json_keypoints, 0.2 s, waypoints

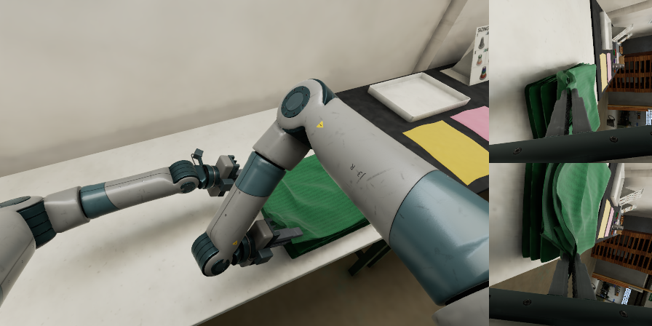R 427 -138 119, 38 -80 -46, 20 -42 89, 7. L 628 -46 120, 38 -80 -46, 19 -41 89, 6. Base. Head 0 48. Camera 135 2 737, 67 0 -75, 0 -100 0
{"right": {"points": [381.3, -41.8, 174.8, 424.4, -132.1, 107.2, 429.8, -143.5, 131.4]}, "left": {"points": [582.9, 51.0, 175.3, 630.8, -50.9, 131.9, 625.8, -40.2, 109.0]}, "base": [0.0, 0.0, 0.000], "head": [0.001, 0.838]}

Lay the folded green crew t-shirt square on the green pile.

{"right": {"points": [390.2, -59.8, 238.3, 427.1, -139.7, 155.6, 433.7, -154.1, 176.7]}, "left": {"points": [593.3, 29.9, 239.6, 635.5, -62.6, 175.1, 630.6, -51.6, 159.2]}, "base": [0.1, -0.3, 0.000]}
